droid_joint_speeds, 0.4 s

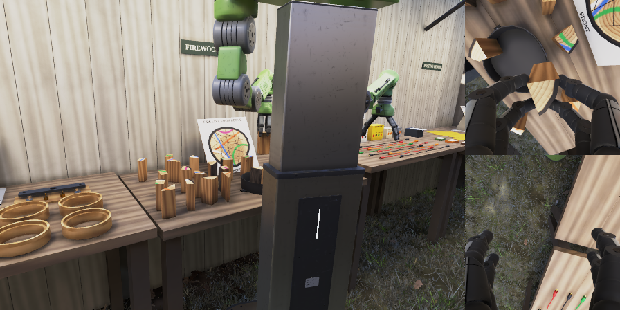R joints 62 -15 79 49 119 149 21, 276 -569 252, 0 0 -100, 81 58 0, 126, tips 18 -74 147, 18 74 147, -18 74 147, -18 -74 147. L joints -35 -7 73 45 122 144 -36, 449 -54 243, 0 1 -100, 97 -23 -1, 34, tips 19 25 146, 18 -25 146, -18 -14 145, -18 14 146. Torso joints 798. Base. Camera -864 443 484, 94 -25 -25, -25 -97 2

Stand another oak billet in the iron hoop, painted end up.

[0.00, -0.01, 0.01, 0.01, 0.00, 0.00, 0.00, 0.00, 0.000, 0.000, 0.000, 0.000, 0.000, 0.000, 0.000, 0.000, 0.000, 0.000, 0.000, 0.000, -0.27, 0.22, -0.24, -0.03, 0.08, -0.10, 0.19, 0.85, 0.000, 0.000, 0.000, 0.000, 0.000, 0.000, 0.000, 0.000, 0.000, 0.000, 0.000, 0.000, 0.000, 0.000, 0.000, 0.000]
